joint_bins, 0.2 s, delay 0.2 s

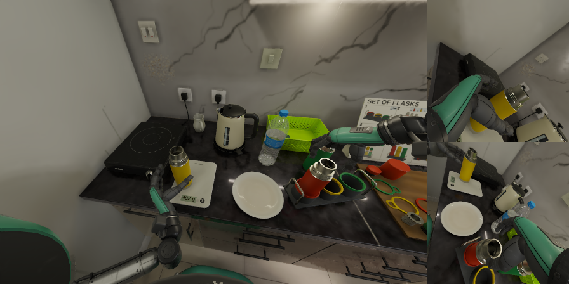R joints 79 82 -76 111 107 -58 -31, 440 -282 218, 1 0 -100, 58 81 1, 64, tips 15 7 124, 24 85 125, 6 86 125, -10 42 59, -22 41 53. L joints -15 42 -47 129 103 84 4, 363 196 150, 98 -18 0, -18 -98 0, 96, tips 15 12 123, 22 -105 124, 4 -106 125, -13 -107 121, -28 -105 102. Torso joints 350. Base. Head 10 40. Camera 99 14 555, 73 13 -67, 17 -99 -1

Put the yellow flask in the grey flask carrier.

137 111 123 140 112 130 161 184 128 128 128 128 128 128 128 128 128 128 127 129 128 128 129 128 128 128 129 128 128 127 255 128 128 128 128 128 128 128 128 128 128 128 128 128 128 128 127 128 128 128 128 128
